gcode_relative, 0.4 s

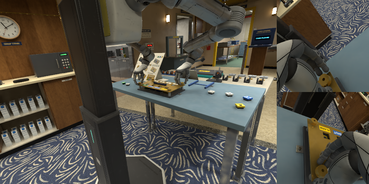R 500 -120 913, 1 1 -100, -86 51 0, 29, tips 15 28 134, 26 73 136, 6 74 135, -11 43 71. L 338 175 915, 0 0 -100, 100 -10 0, 31, tips 15 -27 133, 26 -73 135, 7 -75 135, -11 -44 65. Base. Camera -352 -622 1196, 61 72 -33, 74 -66 -9

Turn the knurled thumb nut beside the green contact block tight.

T1 G91 G1 X0.7 Y1.8 Z0.9 A0.1 B0.4 C29.9 S3.9
T1 M100 (thumb) 0.7 5.8 -0.3
T1 M100 (index) -0.3 -7.2 -0.2
T1 M100 (middle) 0.5 -3.4 0.0
T2 G91 G1 X0.0 Y0.7 Z-0.1 A0.0 B0.0 C0.0 S30.4
T2 M100 (thumb) 0.0 -0.2 1.0
T2 M100 (middle) 0.0 1.1 0.0
T2 M100 (ring) 0.0 -0.3 3.1
